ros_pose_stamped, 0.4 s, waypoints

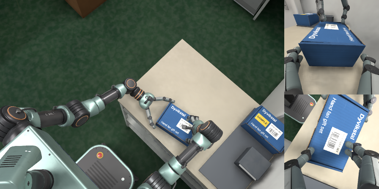R 580 -205 923, 0 29 -96, 80 58 17, 80, tips 0 -54 145, 12 43 146, -12 43 147. L 559 -58 863, 15 -94 -31, -99 -15 -1, 126, tips 0 84 140, 12 -83 142, -12 -82 141. Base. Camera 268 -188 2234, 20 20 -96, 70 -71 0
right_pose: {position: {x: 0.5797, y: -0.2051, z: 0.9233}, orientation: {x: -0.442, y: -0.885, z: -0.129, w: 0.067}}
right_gripper: {position: 0.0803}
right_thumb: {thumb_x: 0.0000, thumb_y: -0.0543, thumb_z: 0.1451}
right_index: {index_x: 0.0115, index_y: 0.0433, index_z: 0.1465}
right_middle: {middle_x: -0.0115, middle_y: 0.0428, middle_z: 0.1469}
left_pose: {position: {x: 0.5588, y: -0.0577, z: 0.8632}, orientation: {x: 0.614, y: -0.529, z: 0.447, w: 0.379}}
left_gripper: {position: 0.1261}
left_thumb: {thumb_x: 0.0000, thumb_y: 0.0836, thumb_z: 0.1402}
left_index: {index_x: 0.0115, index_y: -0.0828, index_z: 0.1415}
left_middle: {middle_x: -0.0115, middle_y: -0.0825, middle_z: 0.1414}
base: {forward: 0.0000, left: 0.0000, turn_left: 0.000}

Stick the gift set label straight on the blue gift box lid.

right_pose: {position: {x: 0.5795, y: -0.2045, z: 0.9152}, orientation: {x: -0.441, y: -0.884, z: -0.140, w: 0.065}}
right_gripper: {position: 0.0585}
right_thumb: {thumb_x: 0.0000, thumb_y: -0.0376, thumb_z: 0.1462}
right_index: {index_x: 0.0115, index_y: 0.0431, index_z: 0.1472}
right_middle: {middle_x: -0.0115, middle_y: 0.0432, middle_z: 0.1469}
left_pose: {position: {x: 0.5598, y: -0.0581, z: 0.8627}, orientation: {x: 0.614, y: -0.529, z: 0.446, w: 0.379}}
left_thumb: {thumb_x: 0.0000, thumb_y: 0.0841, thumb_z: 0.1401}
left_index: {index_x: 0.0115, index_y: -0.0830, index_z: 0.1411}
left_middle: {middle_x: -0.0115, middle_y: -0.0821, middle_z: 0.1417}
base: {forward: 0.0001, left: 0.0000, turn_left: 0.000}
